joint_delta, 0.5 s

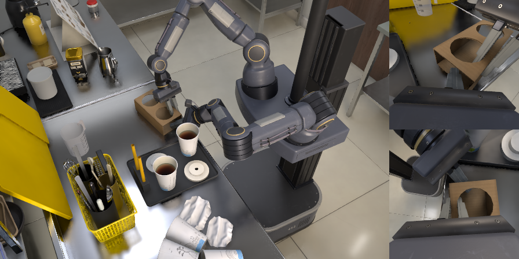R joints 31 41 27 99 -19 51 81, 449 -200 849, -10 41 -91, 97 25 0, 14. L joints 3 85 46 109 23 -61 101, 474 -152 818, 68 -47 -56, -57 -82 -1, 0. Torso joints 497. Base. Camera 831 863 2009, -27 -60 -75, -90 43 -2

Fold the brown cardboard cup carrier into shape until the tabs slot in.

R493509497490495500499496 L499503495492512508495500 T499 B500500500
